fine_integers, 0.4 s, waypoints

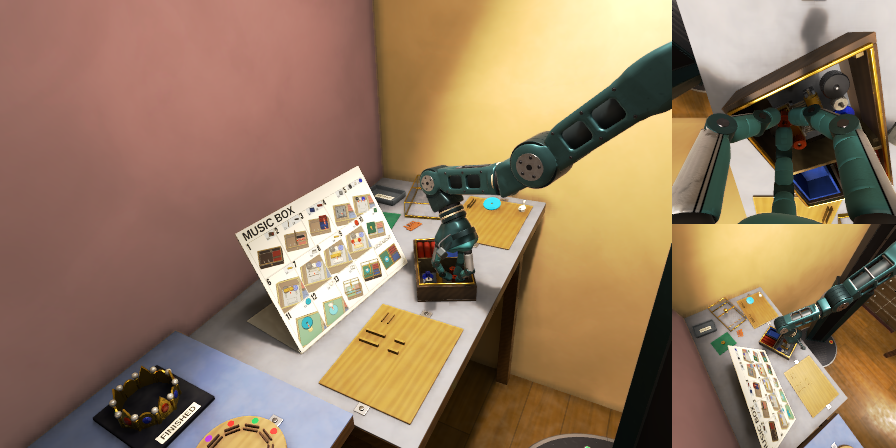R 275 -355 41, 0 -1 -100, 22 -98 1, 10, tips 0 -13 151, 12 7 151, -12 7 151. Base. Camera 727 496 734, -17 -86 -48, -96 25 -10
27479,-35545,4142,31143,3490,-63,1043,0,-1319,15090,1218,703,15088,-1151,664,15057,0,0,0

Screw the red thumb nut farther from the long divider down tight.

27535,-35572,4017,29510,-10612,-28,0,0,-308,14580,-155,-52,14294,145,-75,14283,-15,0,-6
